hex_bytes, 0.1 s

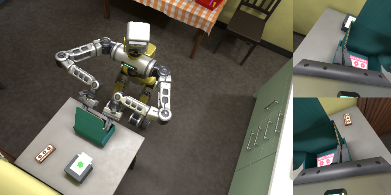R -262 1283 608, -42 62 -66, -83 3 56, 3. L -99 1284 523, -30 62 -72, -93 -3 36, 4. Base. Camera 1435, 10 86 50, 99 -11 0

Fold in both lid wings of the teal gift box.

7A38068028228DE81FF177A28008067E68E37F7F0D800800800
